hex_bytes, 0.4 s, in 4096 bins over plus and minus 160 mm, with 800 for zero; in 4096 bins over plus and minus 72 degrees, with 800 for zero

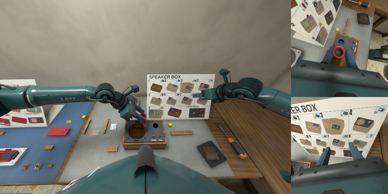R 299 353 396, -19 72 67, 97 2 26, 58. L -15 394 290, 64 76 8, 13 -1 -99, 36. Base. Head 0 43. Camera 569, 0 68 73, 100 0 0

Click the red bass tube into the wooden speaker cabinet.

80080080080080080078E80C83788E7C17FC84DFEF800800800800800
